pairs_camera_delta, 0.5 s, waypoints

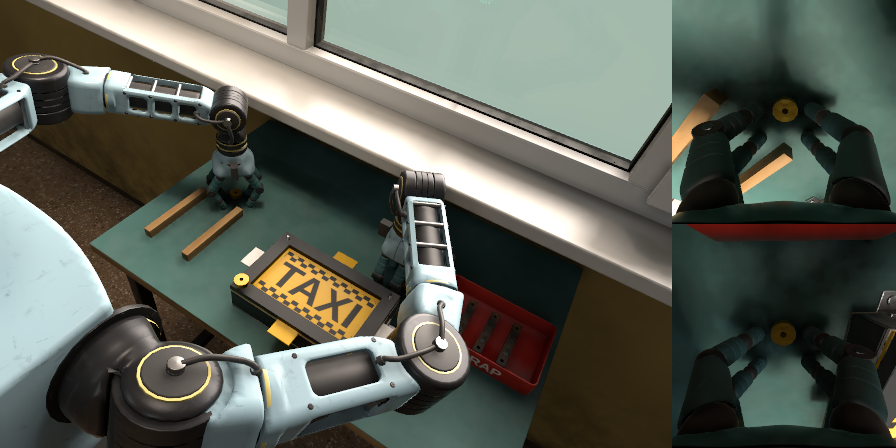R 115 102 918, -10 70 71, -54 56 -62, 39, tips 19 -28 131, 19 28 131, -19 28 131, -19 -28 131. L -217 -57 1026, -10 69 72, 97 -9 22, 40, tips 19 29 131, 19 -28 131, -19 -28 131, -19 28 131. Base. Camera 731, 10 -69 -72

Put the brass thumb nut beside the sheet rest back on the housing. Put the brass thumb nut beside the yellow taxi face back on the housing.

R: position x=+0 y=+0 z=+0 grip=-37 thumb thumb_x=+0 thumb_y=+43 thumb_z=-23 index index_x=+0 index_y=-57 index_z=-40 middle middle_x=+0 middle_y=-56 middle_z=-39 ring ring_x=+0 ring_y=+56 ring_z=-39 | L: position x=+0 y=+0 z=+0 grip=-37 thumb thumb_x=+0 thumb_y=-42 thumb_z=-21 index index_x=+0 index_y=+56 index_z=-38 middle middle_x=+0 middle_y=+55 middle_z=-38 ring ring_x=+0 ring_y=-55 ring_z=-37 | base forward=+0 left=+0 turn_left=+0.0
